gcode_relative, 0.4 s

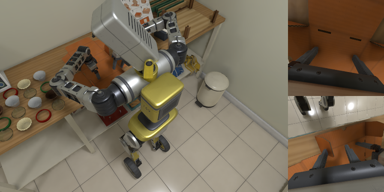R 388 -69 70, 1 37 -93, 3 93 37, 55. L 495 64 16, 0 -10 -99, 100 -3 0, 110. Base. Camera -356 372 1007, 40 -37 -84, -66 -75 2

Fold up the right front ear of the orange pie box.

T1 G91 G1 X0.8 Y24.2 Z-40.2 A1.5 B-0.1 C0.0 S55.4
